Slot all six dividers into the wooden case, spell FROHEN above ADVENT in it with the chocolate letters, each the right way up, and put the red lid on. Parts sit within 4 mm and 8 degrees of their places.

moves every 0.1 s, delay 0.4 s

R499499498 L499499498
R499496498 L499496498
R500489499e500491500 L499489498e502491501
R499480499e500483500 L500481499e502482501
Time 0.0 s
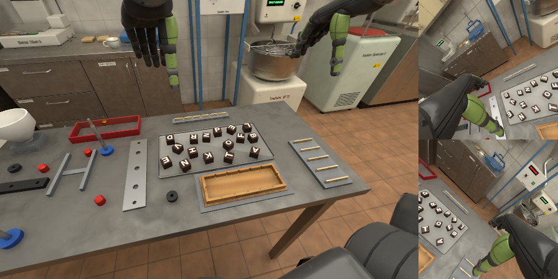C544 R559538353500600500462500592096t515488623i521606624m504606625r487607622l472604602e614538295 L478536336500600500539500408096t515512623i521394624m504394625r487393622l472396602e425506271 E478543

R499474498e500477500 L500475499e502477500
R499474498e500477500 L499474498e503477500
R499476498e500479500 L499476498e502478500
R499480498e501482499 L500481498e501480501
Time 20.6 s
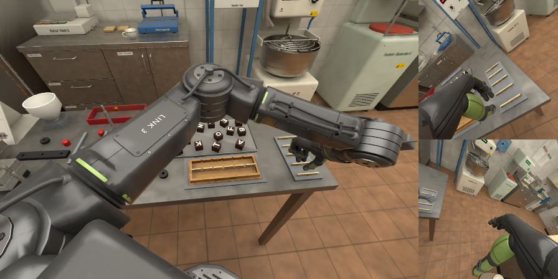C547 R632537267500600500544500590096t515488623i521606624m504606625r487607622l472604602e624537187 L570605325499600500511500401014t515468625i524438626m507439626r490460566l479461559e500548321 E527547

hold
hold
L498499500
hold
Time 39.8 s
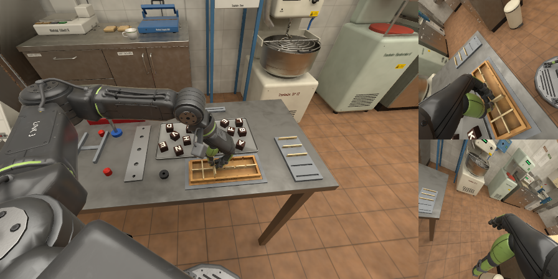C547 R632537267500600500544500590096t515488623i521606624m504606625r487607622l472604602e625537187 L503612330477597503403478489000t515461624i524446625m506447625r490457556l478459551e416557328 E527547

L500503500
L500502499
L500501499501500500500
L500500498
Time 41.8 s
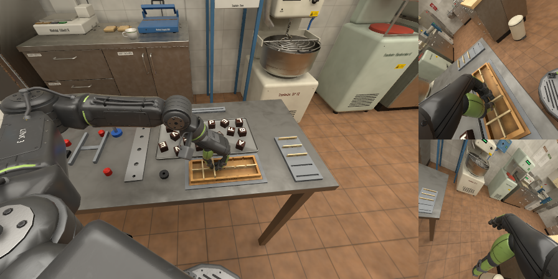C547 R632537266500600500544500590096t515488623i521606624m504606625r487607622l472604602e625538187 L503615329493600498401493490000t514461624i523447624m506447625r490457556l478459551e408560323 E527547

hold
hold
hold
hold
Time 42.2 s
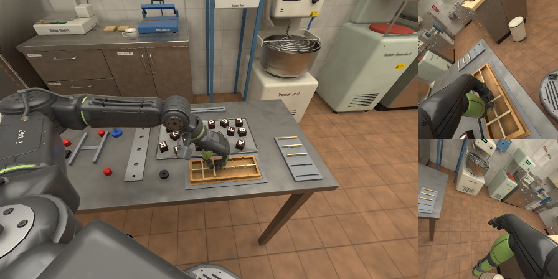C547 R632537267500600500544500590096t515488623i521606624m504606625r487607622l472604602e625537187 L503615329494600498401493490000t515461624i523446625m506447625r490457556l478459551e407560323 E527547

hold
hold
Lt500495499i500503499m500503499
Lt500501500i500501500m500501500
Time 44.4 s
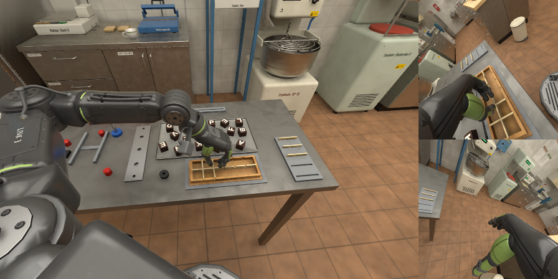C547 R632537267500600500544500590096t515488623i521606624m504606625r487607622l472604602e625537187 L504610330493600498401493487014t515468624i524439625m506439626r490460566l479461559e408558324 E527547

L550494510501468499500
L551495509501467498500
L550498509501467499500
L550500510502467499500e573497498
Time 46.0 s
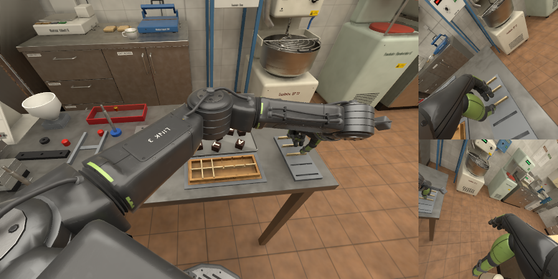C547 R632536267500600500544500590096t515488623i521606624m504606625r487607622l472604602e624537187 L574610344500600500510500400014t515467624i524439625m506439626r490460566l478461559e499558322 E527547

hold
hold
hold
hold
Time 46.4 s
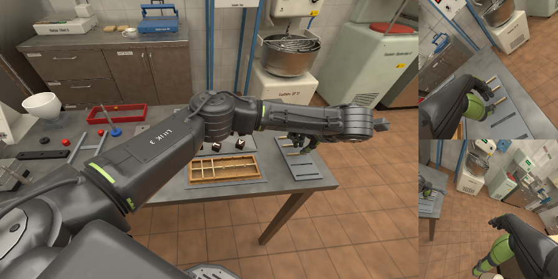C547 R632536267500600500544500590096t515488623i521606624m504606625r487607622l472604602e624537187 L575611345500600500510500401014t515467624i524439625m506439626r490460566l478461559e500559321 E527547

hold
hold
L498498499
hold
hold
hold
L499499500
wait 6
L498502499
L498506499500500501500
L498509500
L499511500
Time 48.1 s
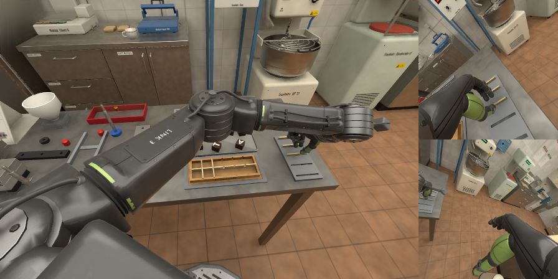C547 R632536267500600500544500590096t515488623i521606624m504606625r487607622l472604602e624537187 L575611345500600500510500401014t515467624i524439625m506439626r490460566l478461559e500559321 E527547

L499510500
L499508499
L498504499
L498502500t500495500i500504500m500506500
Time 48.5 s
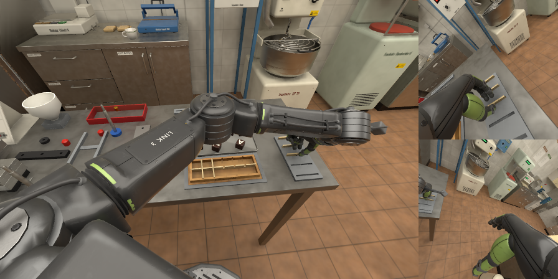C547 R632536267500600500544500590096t515488623i521606624m504606625r487607622l472604602e624537187 L574614345499600500510500401014t515467624i524439625m506439626r490460566l478461559e500561321 E527547

hold
Lt500494500i500504500m500506500
Lt500494499i500505500m500506499
Lt500494499
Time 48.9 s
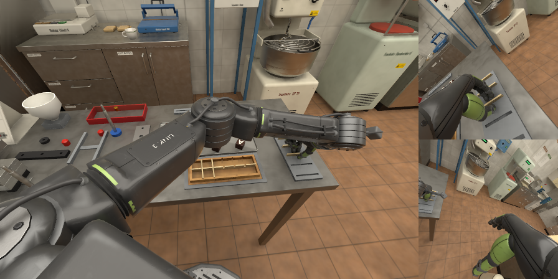C547 R632536267500600500544500590096t515488623i521606624m504606625r487607622l472604602e624537187 L575617345499600500510500401013t515467624i524439625m506439626r490460566l478461559e500563321 E527547

Lt500499499i500505500m500501499
Lt500497499i499501500m500502499
Lt501492498i499502499m500504498r500500499l501500499
Lt501487496i499503498m499506497r500500497l501500497
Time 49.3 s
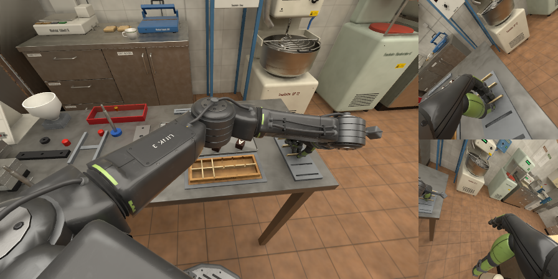C547 R632536267500600500544500590096t515488623i521606624m504606625r487607622l472604602e624537187 L575617345499600500510500401003t515463625i524445625m506446626r490460566l478461559e500563321 E527547

Lt501487496i499504498
Lm499507497r500500497l501500497
L498498499r500500497l501499497
L498495499
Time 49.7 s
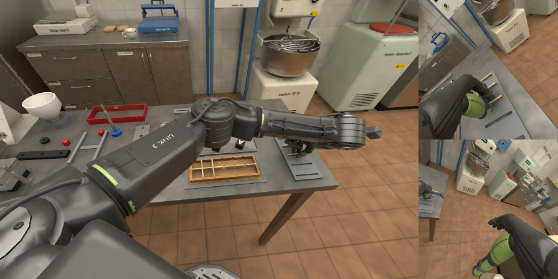C547 R632536267500600500544500590096t515488623i521606624m504606625r487607622l472604602e624537187 L575617345499600500510500401001t515462625i524446625m507447625r490460565l479461559e500563321 E527547

L496487499500502500500r500500497l500500498e497491503
L492480498499504500500l500500498e490485508
L482477496498511500500i499505498r500499497e477486517
L472479495497519501500
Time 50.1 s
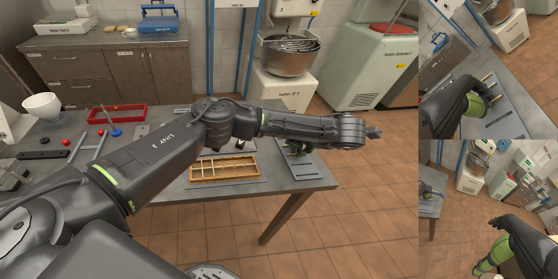C547 R632536267500600500544500590096t515488623i521606624m504606625r487607622l472604602e624537187 L574617345499600500510500401000t515461624i524446625m506447626r490460561l479461555e500563321 E527547

L461481493497526501500l500499499
L454485491496531502500r499499499
L451488490495534503500
L451491488495536503500e436494514
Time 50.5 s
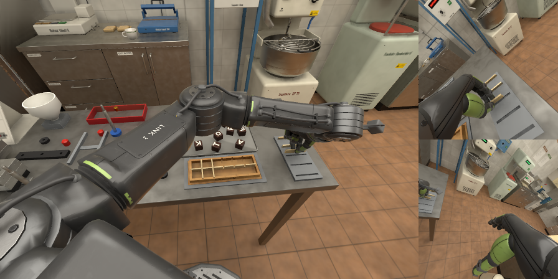C547 R632537267500600500544500590096t515488623i521606624m504606625r487607622l472604602e624537187 L569610344499600498498498400000t515461624i524446625m506447625r491459558l479460553e494558325 E527547

L451495488496536504500r500499499l500499499
L450497488497536505500
L450500489497536505500
L451504489498535505500
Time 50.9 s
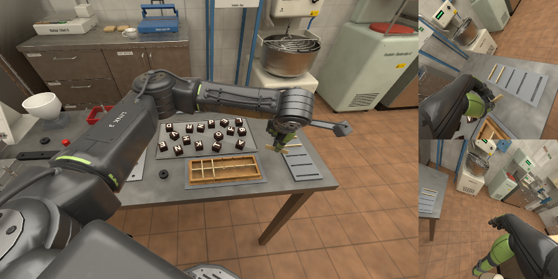C547 R632537266500600500544500590096t515488623i521606624m504606625r487607622l472604602e624537187 L550604339493600494453491412000t515461624i524446625m506447625r490458557l479459552e470556336 E527547

L455508490499532505500
L460510490499528504500
L470513492499522503500
L480514495499515502500
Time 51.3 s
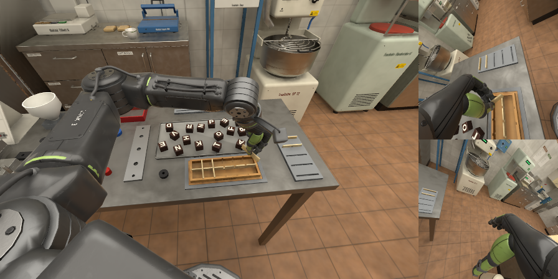C547 R632537266500600500544500590096t515488623i521606624m504606625r487607622l472604602e625537187 L529603334484599496415484449000t515461624i524446625m506447625r490458556l478458551e443555337 E527547

L489511498500508502500
L496506499
hold
L499500499
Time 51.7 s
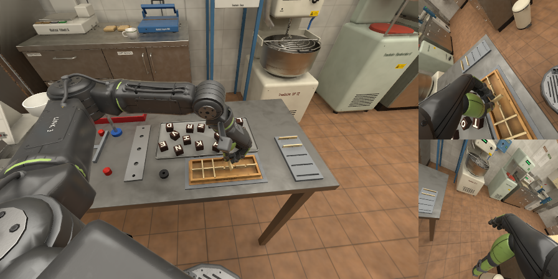C547 R632536266500600500544500590096t515488623i521606624m504606625r487607622l472604602e625537187 L514609331478598503403479485000t515461624i524446625m506447625r490458556l478458551e426557333 E527547

hold
hold
hold
hold
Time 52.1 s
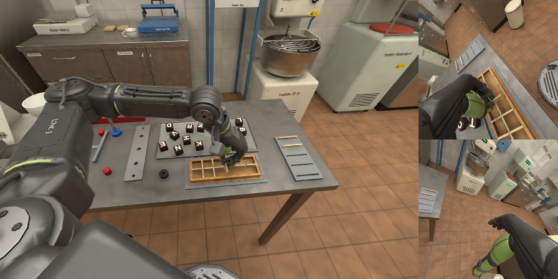C547 R632537267500600500544500590096t515488623i521606624m504606625r487607622l472604602e625537187 L512611330477597504403477489000t515461624i524446625m506447625r490458556l478458551e424559332 E527547

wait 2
L499501499499503501500t500489497r500499500
L499503499499505503500
L500505499499504503500e504499502
L500505500e502499501
L500503500e501498501
L500501499e502499501
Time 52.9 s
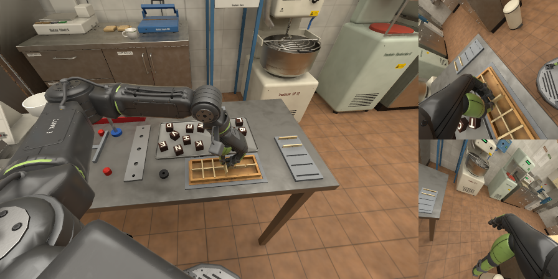C547 R632537266500600500544500590096t515488623i521606624m504606625r487607622l472604602e625537187 L512612330476597504403476492000t515461624i524446625m506447625r490457556l478458551e425559332 E527547

L500500498501500500500e502501501
hold
L498501499501500499500
L496499498500500498500
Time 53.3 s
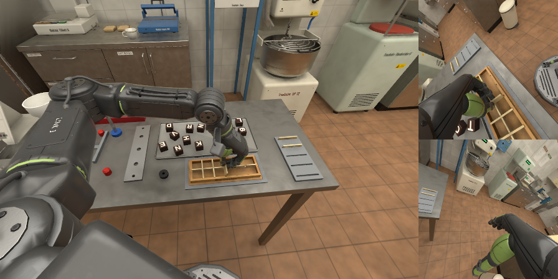C547 R632536266500600500544500590096t515488623i521606624m504606625r487607622l472604602e625537187 L512613330474596504404474494000t515461625i524446625m506447626r490457556l478458551e426558333 E527547

L496500499497500498500
L498500501495500498500
L499500501496500499500
L500500500
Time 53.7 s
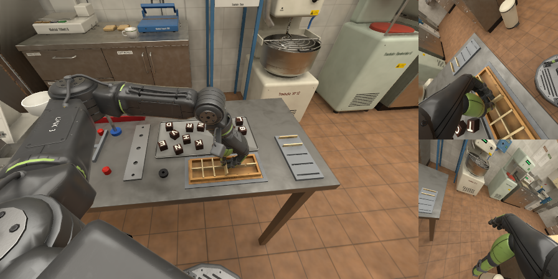C547 R632535267500600500544500590096t515488623i521606624m504606625r487607622l472604602e625536187 L512613330475597505403475494000t514461625i524446625m506447626r490457556l478458551e426557333 E527547

L501500500499500498500
L500500500499500495500
L496500500500500489500
L493500499502500486500
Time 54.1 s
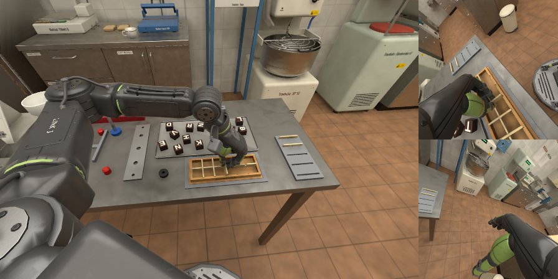C547 R632535266500600500544500590096t515488623i521606624m504606625r487607622l472604602e625536187 L512613330477597500403477495000t515462625i524446625m506448625r490457556l478458551e425558333 E527547

L494499499502500490500
L497499500500500496500
hold
L500500500500500500500
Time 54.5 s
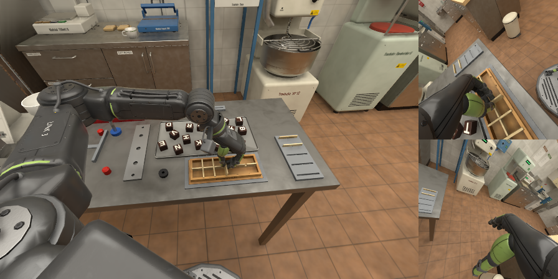C547 R632536266500600500544500590096t515488623i521606624m504606625r487607622l472604602e625536187 L512614330487599499401487495000t515462625i524446625m506448625r490457556l478458551e421560331 E527547

L499500499
hold
hold
hold
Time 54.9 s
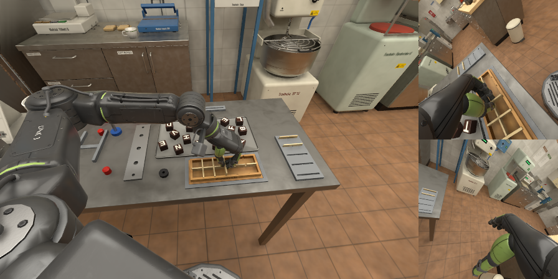C547 R632535267500600500544500590096t515488623i521606624m504606625r487607622l472604602e625536187 L512614330494600500400494495000t515462625i524446625m506448625r490457556l478458551e416561328 E527547

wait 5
Lt500494498i500502499m500503498
Lt500501500i500501500m500501500
Lt500502500i500498500m500498500
Lt500504500i500496500m500496500
Lt500506500i500492500m500492500r500501502l500501501
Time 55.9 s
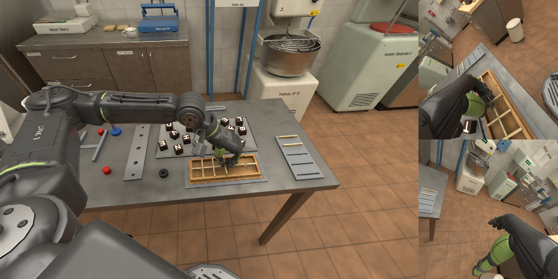C547 R632536267500600500544500590096t515488623i521606624m504606625r487607622l472604602e625536187 L512614330493600500400493495000t515461625i524446625m506448625r490457556l478458551e416561328 E527547

L499499500t500506500m500493500r500500504l501503503
Lt500505500i500498501m500496500r500501504l500502505
hold
Lt501500500i500501500r500503504l500500502
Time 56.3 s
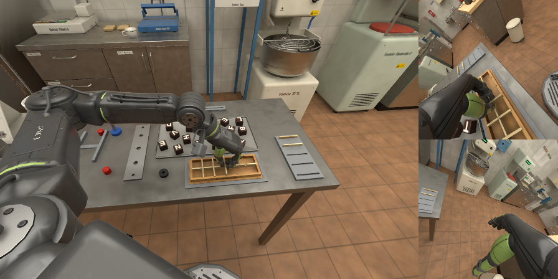C547 R632536267500600500544500590096t515488623i521606624m504606625r487607622l472604602e625536187 L512614330493600500400493495004t515463625i524444625m506445626r490457556l478458551e416561328 E527547

Lt500498500r500502504l501500502
L499498499t500498500r500501504
L499496499l500500502
L499491500r500500502l500500502
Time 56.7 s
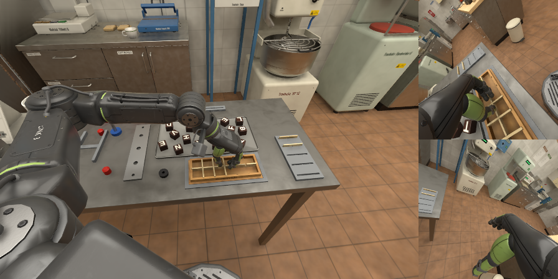C547 R632536267500600500544500590096t515488623i521606624m504606625r487607622l472604602e625536187 L512614330493600500400493495016t515469625i524439626m506439626r490458560l478461555e416561328 E527547

L500486500500499500500
L505483502500495500500
L514481505500489499500
L523483509500482499500l500500501
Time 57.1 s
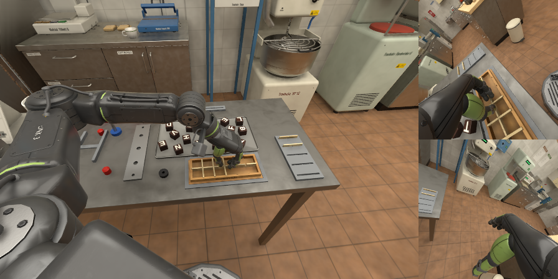C547 R632536267500600500544500590096t515488623i521606624m504606625r487607622l472604602e625536187 L512613330493600500400493495014t515468625i524439625m506439626r490460565l479461558e416561328 E527547

L531486512500476499500
L538488514501472499500
L542490516501468499500
L543493516501466498500e556495511
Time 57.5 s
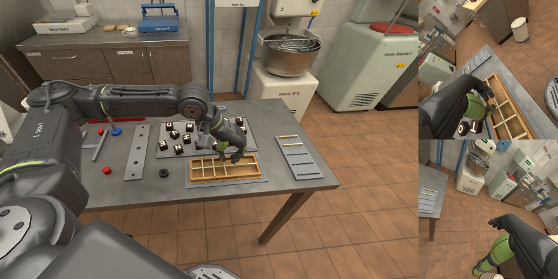C547 R632535267500600500544500590096t515488623i521606624m504606625r487607622l472604602e625536187 L515606332494600500401494487014t515468625i524439625m506439626r490460566l479461559e418559330 E527547

L543496516501466498500e557493507
L543498516501467499500
L543500516501467499500
L542503516502466499500
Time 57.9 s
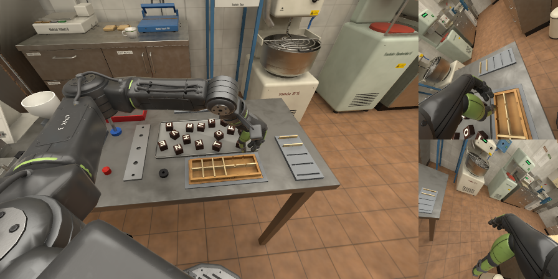C547 R632536267500600500544500590096t515488623i521606624m504606625r487607622l472604602e625536187 L531602338495600498414495448014t515468625i524439625m506439626r490460566l478461560e436557336 E527547

L542506517502466499500
L540509516501469499500
L535511513501473500500
L526513510502478500500
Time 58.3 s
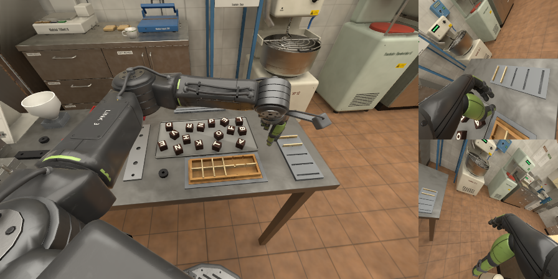C547 R632536266500600500544500590096t515488623i521606624m504606625r487607622l472604602e624536187 L550601345498600497450497413014t515468625i524439625m506439626r490460566l478461560e462555337 E527547

L517514507501484500500
L509512504501491500500
L503508502501496499500
L500504500
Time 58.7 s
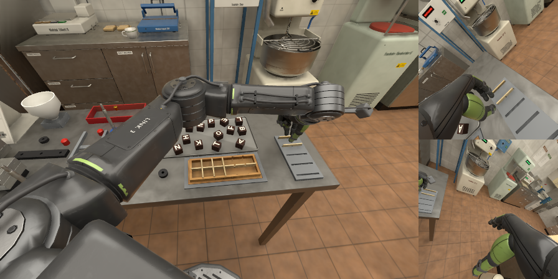C547 R632536266500600500544500590096t515488623i521606624m504606625r487607622l472604602e624536187 L568604352500600499494499400014t515468625i524439625m506439626r490460566l478461560e489557328 E527547

L498501500500500500500
hold
hold
hold
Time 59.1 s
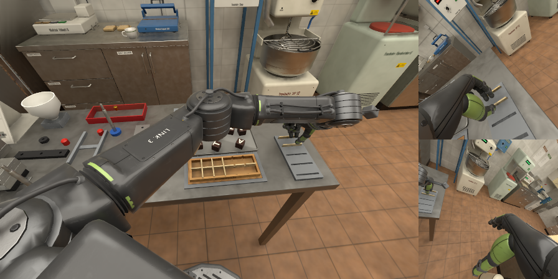C547 R632536267500600500544500590096t515488623i521606624m504606625r487607622l472604602e624536187 L573610355500600500510500401014t515468625i524439625m506439626r490460566l478461560e499559322 E527547

hold
hold
hold
L499502500
L499506500e503500498
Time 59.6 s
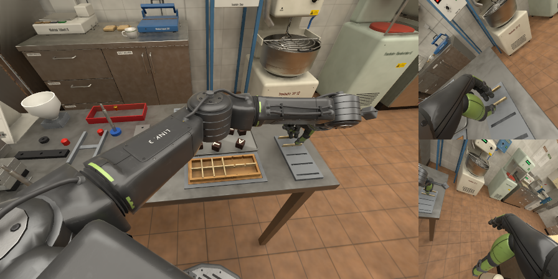C547 R632536267500600500544500590096t515488623i521606624m504606625r487607622l472604602e624536187 L573610355500600500510500401014t515468625i524439625m506439626r490460566l478461560e499560322 E527547

L499509499
L499510499
L498511499
L498509499
L499504499
L499501499t500494500i500505500m500506500
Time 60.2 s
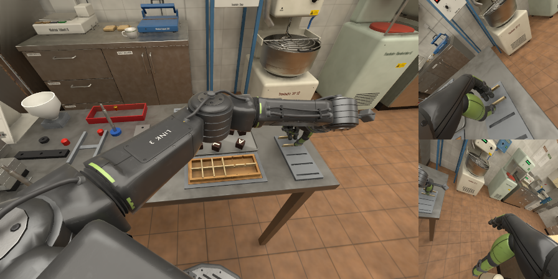C547 R632536267500600500544500590096t515488623i521606624m504606625r487607622l472604602e624536187 L574613355500600500510500401014t515468625i524439625m506439626r490460566l478461560e499560322 E527547

hold
L499502500t500494500i500506500m500506500
Lt500493500i500506500m500506500
L498502501t501493500i500506500
